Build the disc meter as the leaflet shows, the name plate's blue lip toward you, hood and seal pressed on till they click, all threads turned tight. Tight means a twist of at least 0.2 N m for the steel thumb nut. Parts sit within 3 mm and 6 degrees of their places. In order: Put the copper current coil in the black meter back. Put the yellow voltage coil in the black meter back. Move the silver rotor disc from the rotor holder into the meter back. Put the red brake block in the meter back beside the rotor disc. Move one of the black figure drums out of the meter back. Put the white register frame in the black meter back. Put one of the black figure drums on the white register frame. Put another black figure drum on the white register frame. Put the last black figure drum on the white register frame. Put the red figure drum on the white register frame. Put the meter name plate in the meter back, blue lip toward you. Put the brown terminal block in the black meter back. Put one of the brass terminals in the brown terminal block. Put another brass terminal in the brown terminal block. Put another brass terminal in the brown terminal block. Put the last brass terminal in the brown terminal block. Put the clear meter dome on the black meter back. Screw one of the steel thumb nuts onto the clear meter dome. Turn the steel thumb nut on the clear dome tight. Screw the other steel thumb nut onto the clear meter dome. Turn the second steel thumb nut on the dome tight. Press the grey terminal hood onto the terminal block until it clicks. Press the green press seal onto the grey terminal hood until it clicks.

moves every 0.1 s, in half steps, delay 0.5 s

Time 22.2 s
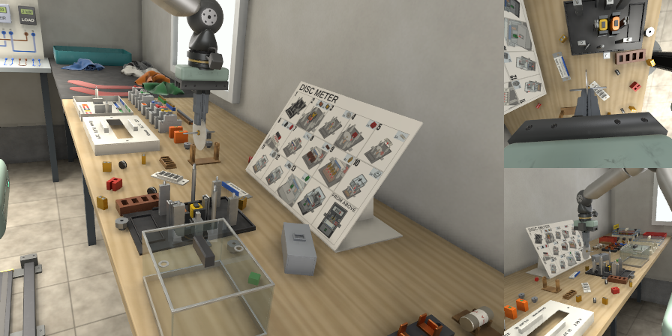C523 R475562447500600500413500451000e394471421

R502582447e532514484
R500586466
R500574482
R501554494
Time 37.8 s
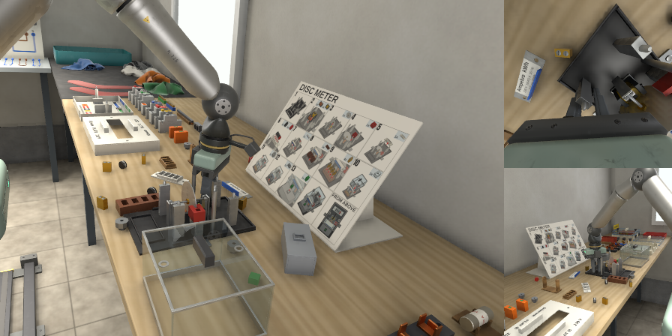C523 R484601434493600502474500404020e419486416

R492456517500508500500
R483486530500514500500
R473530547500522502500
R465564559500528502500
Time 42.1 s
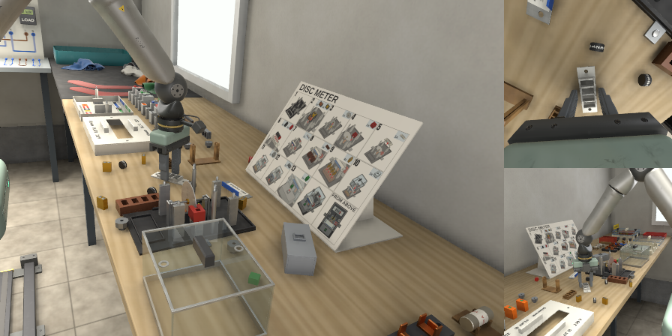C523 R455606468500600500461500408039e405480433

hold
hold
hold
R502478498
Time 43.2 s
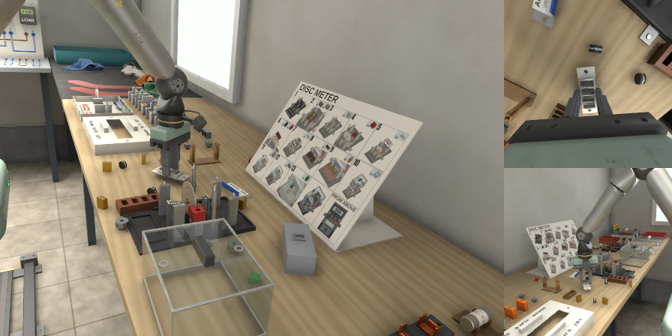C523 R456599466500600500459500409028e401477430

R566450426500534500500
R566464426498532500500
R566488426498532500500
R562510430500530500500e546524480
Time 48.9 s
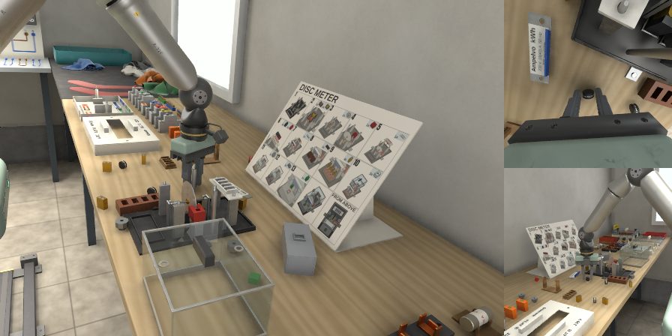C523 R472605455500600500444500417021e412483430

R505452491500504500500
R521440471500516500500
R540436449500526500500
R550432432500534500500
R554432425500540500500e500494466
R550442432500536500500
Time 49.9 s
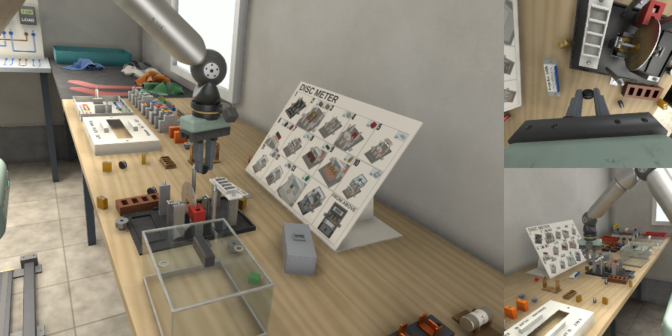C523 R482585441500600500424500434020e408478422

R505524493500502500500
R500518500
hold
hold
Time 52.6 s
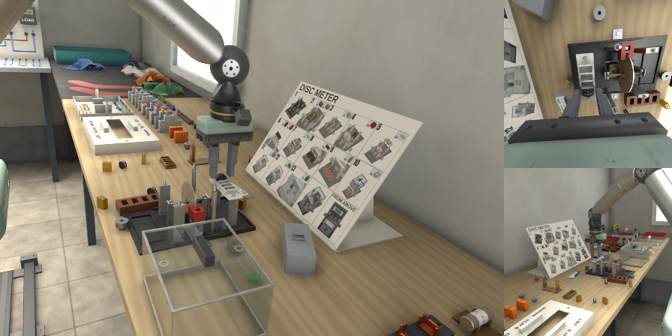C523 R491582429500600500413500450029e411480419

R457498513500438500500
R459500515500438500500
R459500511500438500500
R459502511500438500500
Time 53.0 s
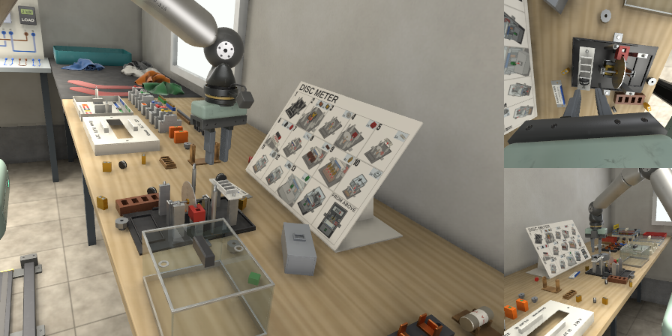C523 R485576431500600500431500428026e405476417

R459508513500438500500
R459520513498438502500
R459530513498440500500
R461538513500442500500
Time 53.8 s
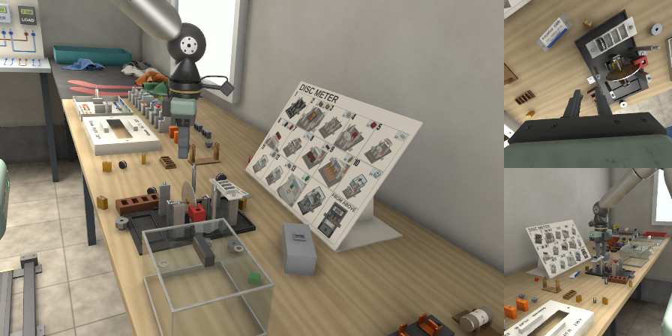C523 R467578437500600500521500402026e394470413

R467534510500450502500
R473532507500458500500
R479528507500470500500
R486522504500482500500
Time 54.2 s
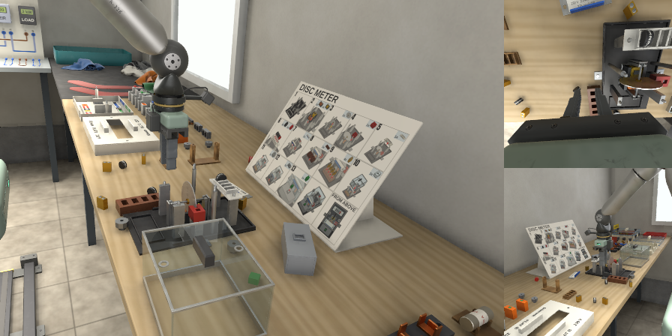C523 R458587439500600500562500422026e394470413

R492514503500490500500
R498506502
R500502500500498500500
hold
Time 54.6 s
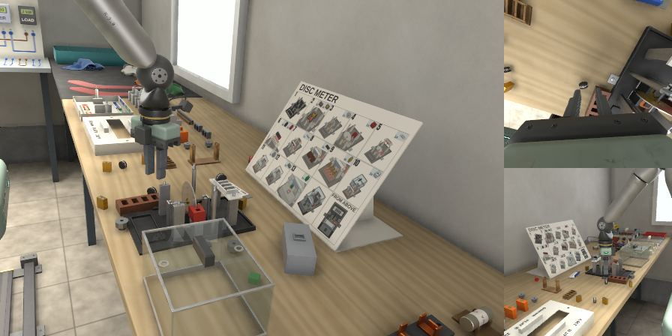C523 R451595441500600500586500449026e396471413

hold
R500516500500504500503
R500534500500508500500
R500536500
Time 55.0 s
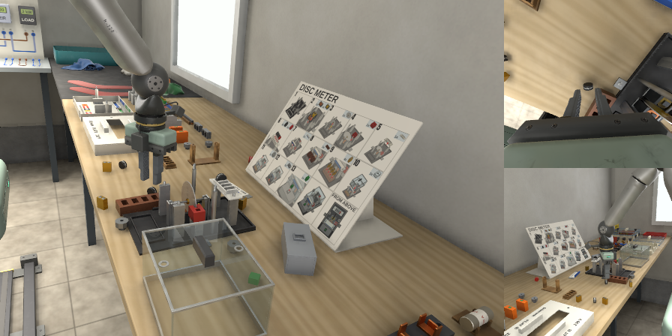C523 R449598442500600500589500455026e397471413

R500526500
hold
R500504500
hold
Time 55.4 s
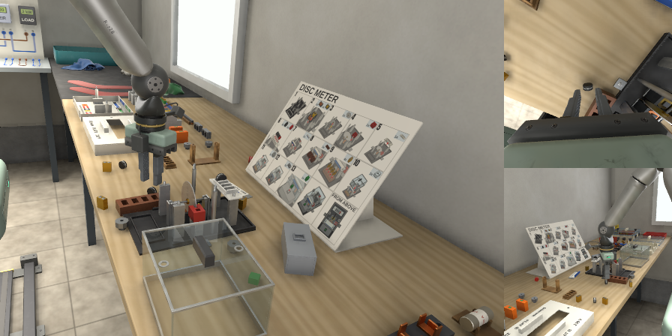C523 R449600442500600500589500454029e400473414

R500500500500500500482
hold
hold
hold
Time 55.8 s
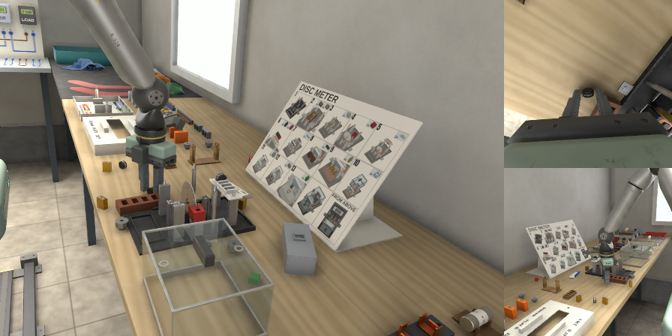C523 R449605442500600500588500452029e402474415

hold
hold
R500476500
R504450498500496500500
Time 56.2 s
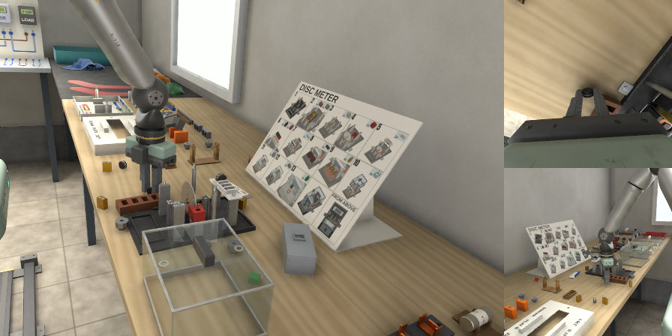C523 R449605442500600500588500452020e402474415

R521432491500486500500
R543426485500474500500
R558422479500462502500
R567420474500456500500
R571426473500454500500e509504473
R571436473500452500500
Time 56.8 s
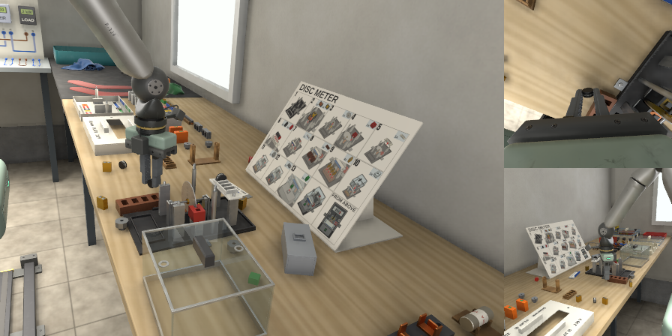C523 R451595441500600500590500457020e396471412

R581462468500448500500
R587488468500442500500
R585508468500444500500
R577516473500450498500
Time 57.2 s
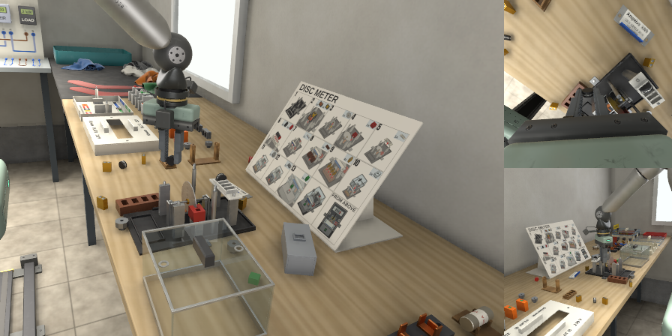C523 R466578436500600500599500488020e395470407

R556528481500462498500
R535538486500476498500
R517536494500488498500
R506528499
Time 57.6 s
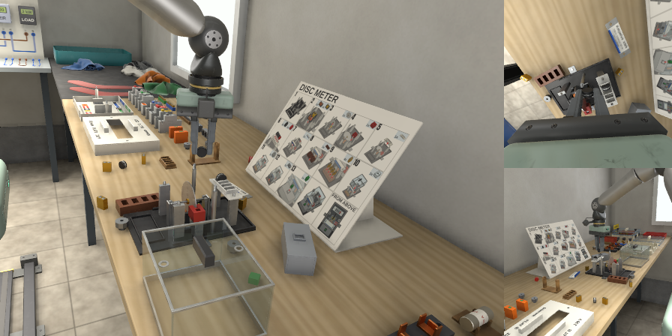C523 R484573429499600500596501530020e407477401

R500516500
hold
hold
hold
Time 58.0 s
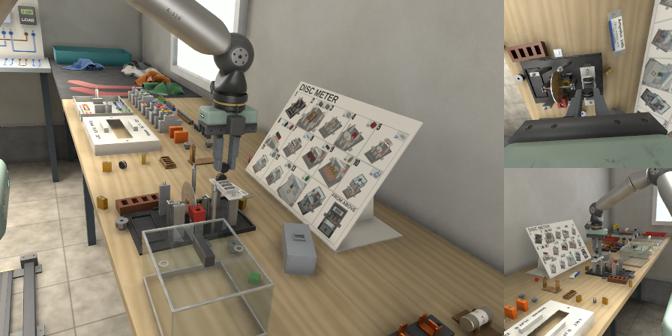C523 R493580425500600500587500549020e416483398

R500502500
R500504500
R500508500500502500500
R500510500
R500510500
R500510500
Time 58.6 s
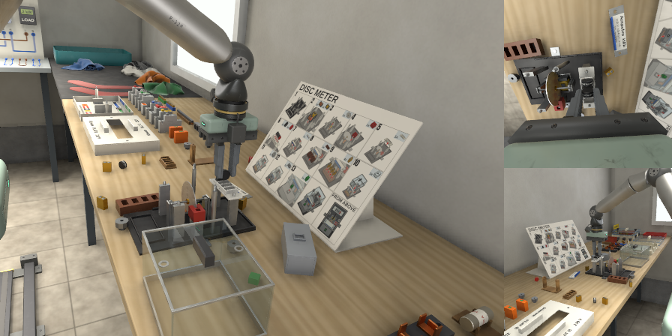C523 R493582425500600500587500549020e416484398

R500510500
R500508500
hold
hold
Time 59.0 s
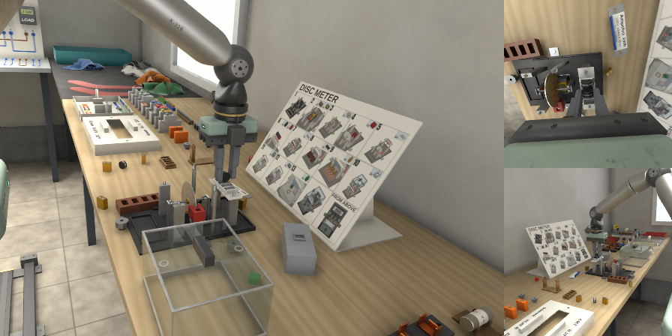C523 R493584425500600500588500548020e417484398

R500500500500500500510
R500500500500500500509
hold
hold
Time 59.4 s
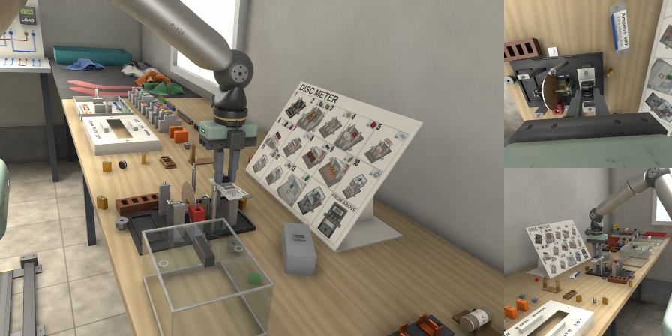C523 R493586425500600500588500548020e418485398

R500496500
R500480502
R496462502500502500500
R481456512500508500500
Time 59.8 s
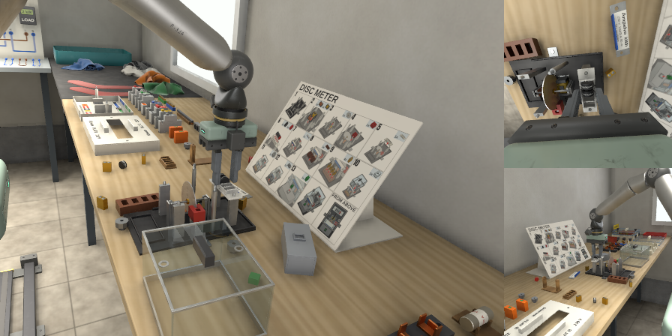C523 R493586425500600500588500548029e418485398

R463460527500516500503
R439474546500526500500
R418490558500536500500
R409508565500540502500
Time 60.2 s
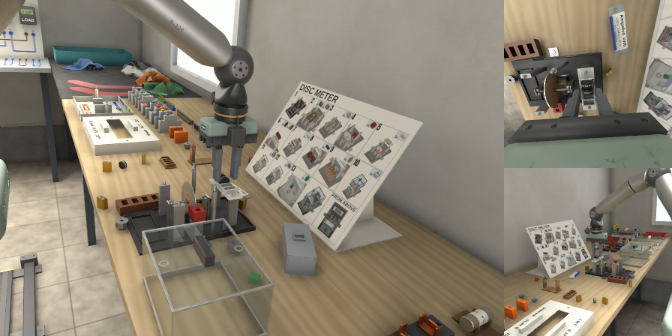C523 R493582426500600500588500547029e416483399

R409522565500540502500
R411530565500540500500
R409530565500540500500
R411530565500540502500
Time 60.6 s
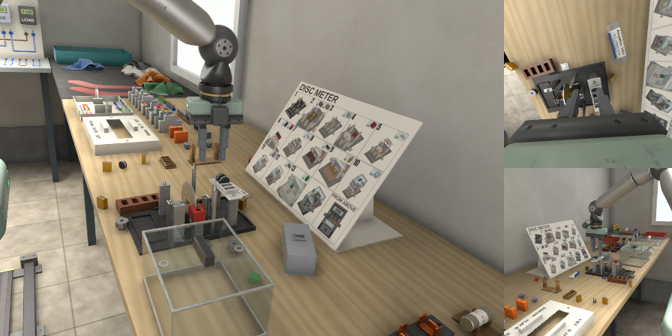C523 R480576435501600500596499529032e405476404

R411532565500540502500
R409532565500540500500
R411530565502540500500
R415530563502538500500
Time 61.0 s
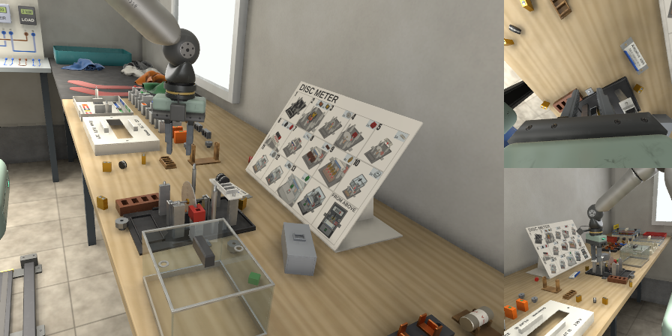C523 R457583451500600500600500495032e396471412

R418530558500536500500
R429528551500532502500
R444526539500526502500
R465522526500518500500
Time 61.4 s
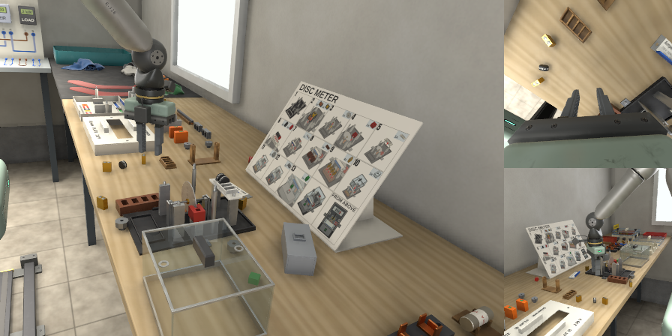C523 R439589464500600500595500468032e390469419

R478516517502510500500
R489510507
hold
hold
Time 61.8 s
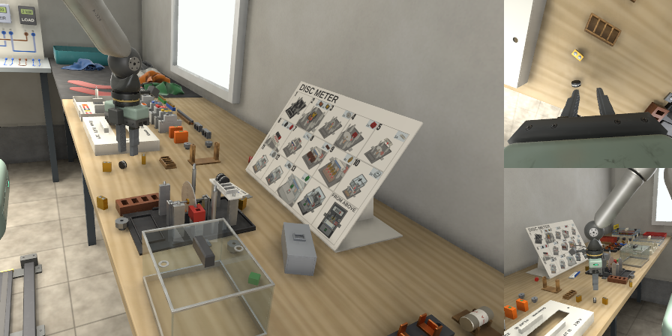C523 R424595475500600500584500446032e388469426

hold
R502516500500492500500
R502532500500484500500
R500534500498488500500
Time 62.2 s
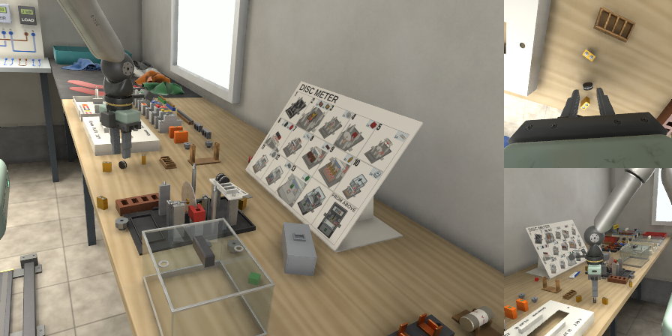C523 R421598478500600500582500442032e388470428

R500526500
R500516502
hold
hold
R500498500502500500479
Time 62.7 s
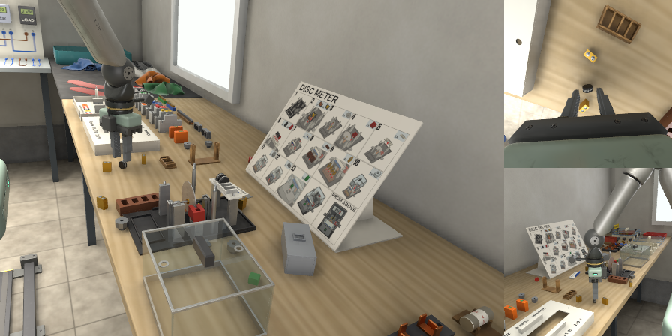C523 R421603478500600500586500449032e392472431

hold
hold
hold
hold
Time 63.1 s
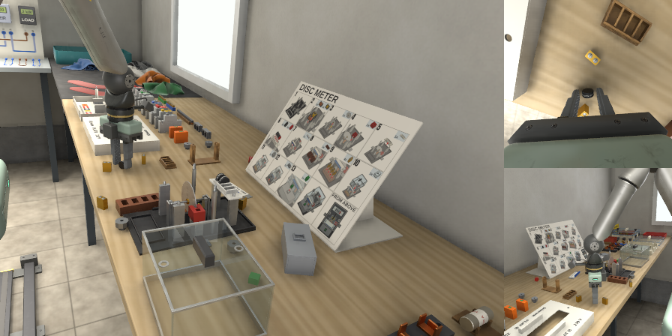C523 R421605478500600500586500449032e394473432

hold
R502480498
R505458495500498500500
R524454483500490500500
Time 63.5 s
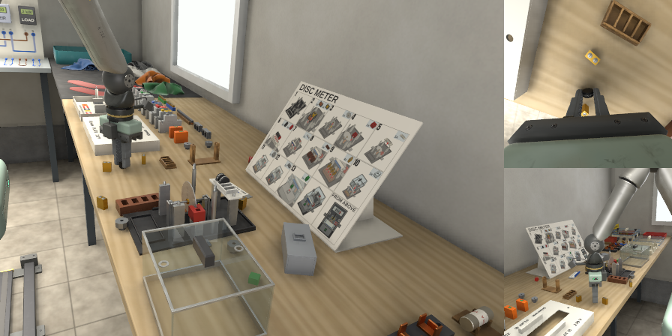C523 R421605478500600500586500449020e393473432

R545460469500482500500
R565462452500474500500
R579462440500468500500
R587462435500466500500e515498456
R587462435500466500500e517502458
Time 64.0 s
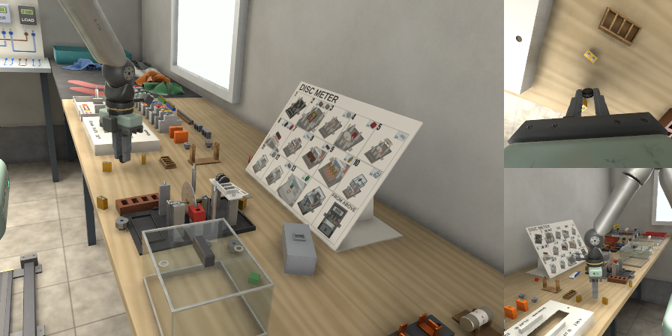C523 R423598476500600501588500452020e390470427

R585464436500464500500
R585464436498464500500
R585462436498466498500
R585464436500466498500
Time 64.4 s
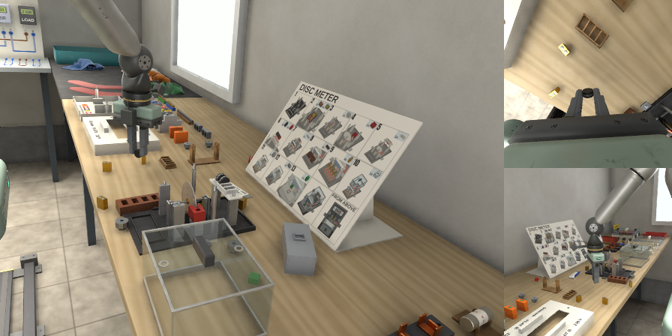C523 R442588462500600501597500476020e391469418

R587464435500464500500
R587466435500464500500
R587476435500464498500
R585490436500466498500
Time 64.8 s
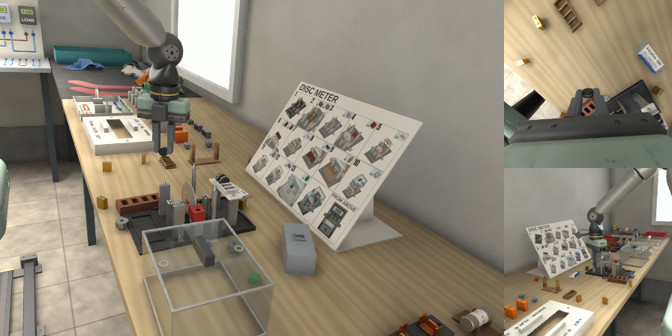C523 R461579448500600501600500503020e396470410

R579506440500468500500
R567516450500472500500
R546526466500482498500
R528536481500490498500
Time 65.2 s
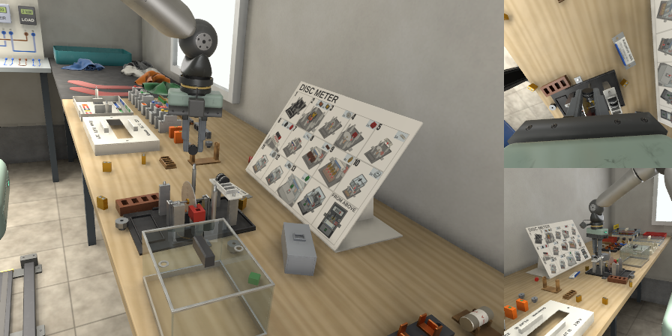C523 R478573435500600501596500527020e404475403

R513534490
R504528498500498500500
hold
R500504500
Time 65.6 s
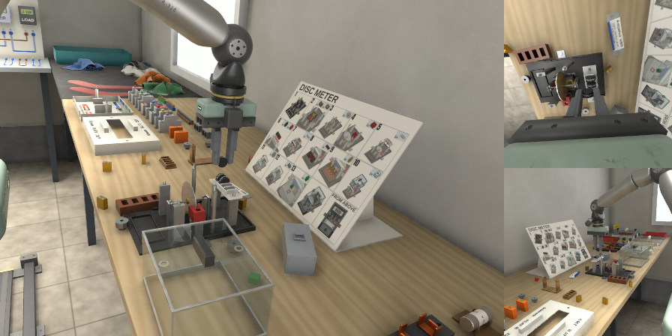C523 R493576424499600501589500546020e414482398

hold
hold
hold
R500502500
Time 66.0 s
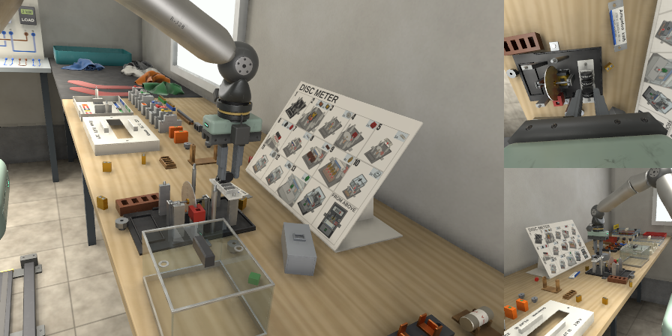C523 R495582422500600501587500549020e417485397

R500506500
R500510500
R500510500
R500510500
R500510500
R500510500
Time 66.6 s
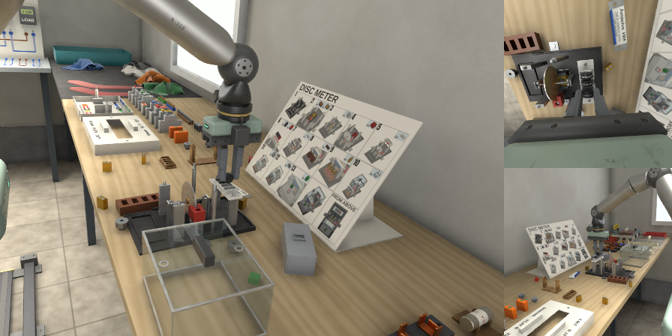C523 R495583422500600501587500548020e418485397

hold
hold
hold
R500500500500500500510
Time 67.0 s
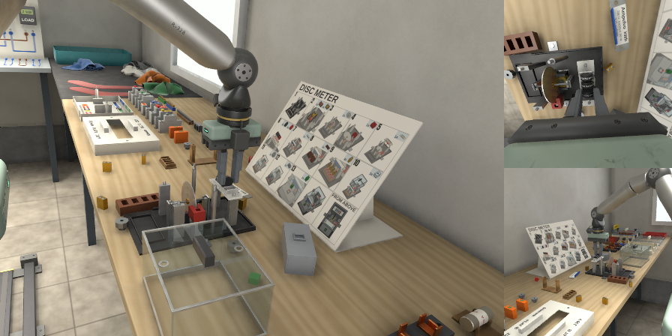C523 R495586422500600501588500548020e418486397

R500500500500500500509
hold
hold
R500490500
R500470502
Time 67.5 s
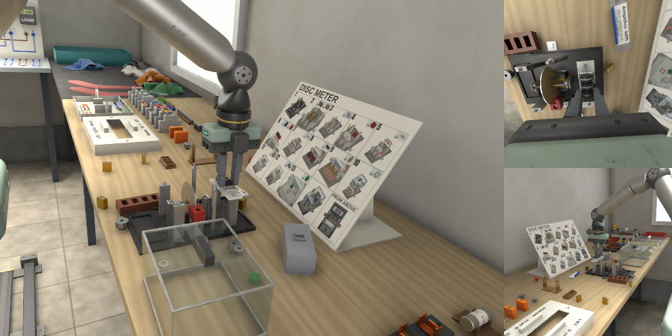C523 R495586422500600501587500548030e419486397

R501460510500506500500
R503466524500518500500
R507482545502534502503
R512494567504550502500
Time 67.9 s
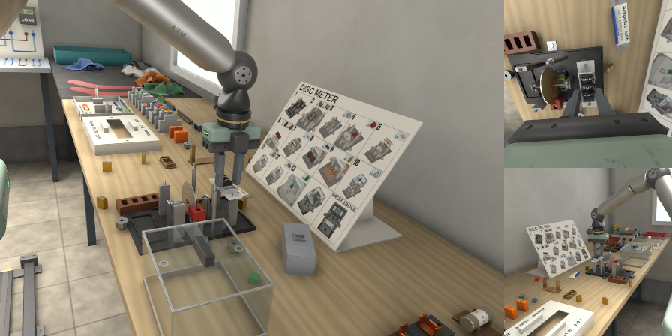C523 R495586422499600501587500548029e418486397

R514504583504560502500
R515506589504564500500
R517504589506564499500
R517504589506566499500
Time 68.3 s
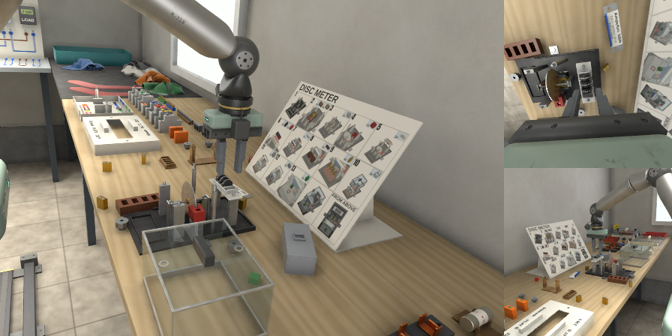C523 R495578426500600501592500539029e417484400

R516504587504566500500
R515504589504564498500
R516504587504566498500
R516504587506566497500
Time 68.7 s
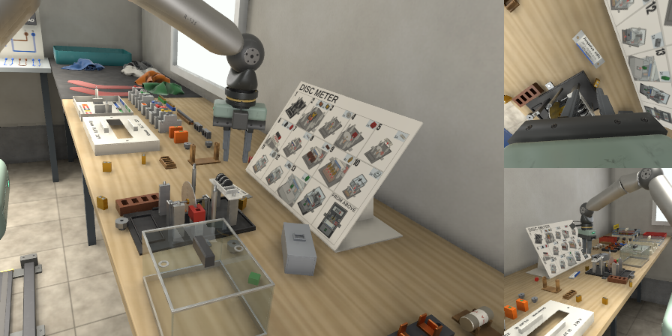C523 R499579445500600505600500494032e421487411

R516506587503564496500e507526556
R516504587503566496500
R518504586503566496500
R516504585502564496500
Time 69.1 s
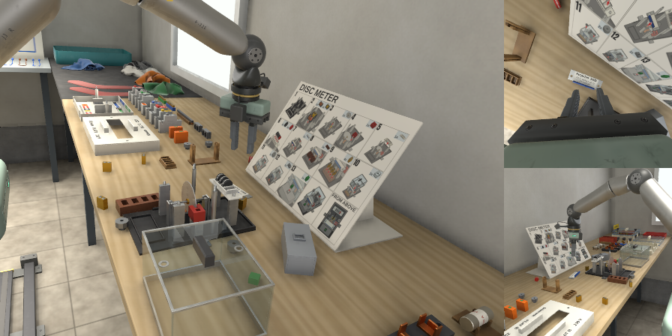C523 R502580464504600507584500446032e423492424

R516504583501564494500
R515504577501560494500
R512512565502550496500
R510528549500538498500
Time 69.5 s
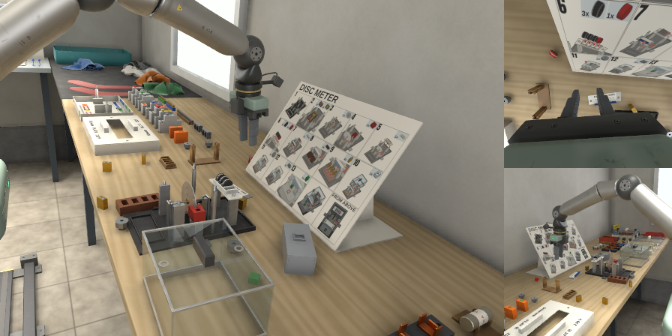C523 R506581484510599506547500412032e425499438

R508546535500528498500
R505560524500520498500
R504558516500512498500
R501544510500506498500
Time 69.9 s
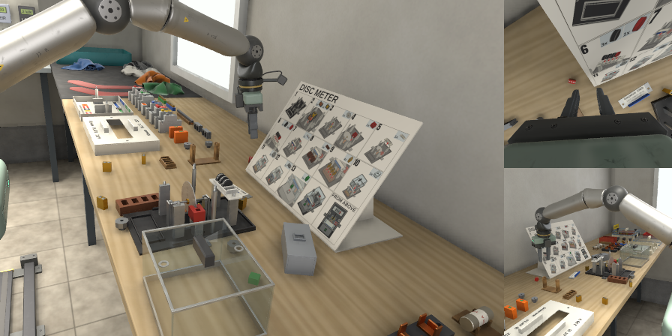C523 R509581502516599501503500400032e426511453

R501526506502504500500
hold
R502502500500500500500
R500500500
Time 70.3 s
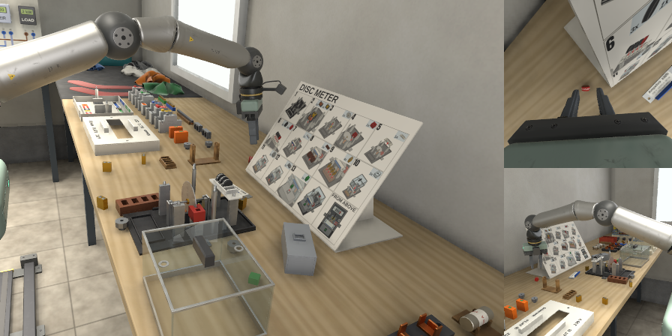C523 R511592509516599497483500402032e428523460

hold
R500506500500502500500
R500524500500508500500
R500534500500510500500
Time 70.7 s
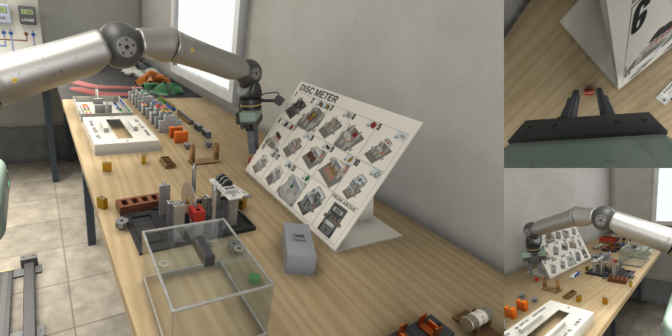C523 R511597510517599497480500402032e428525460

R500532500
R500522498
hold
hold
